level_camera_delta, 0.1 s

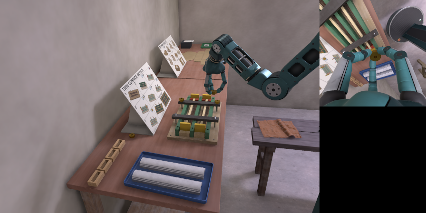R 222 464 996, 1 100 0, 24 0 -97, 22, tips 0 -12 152, 19 11 153, -21 12 153. Base. Camera 701, -4 47 88, 100 8 0

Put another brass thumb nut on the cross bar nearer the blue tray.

R506542503500485501485t500502499i491495496m507496497 B500500500
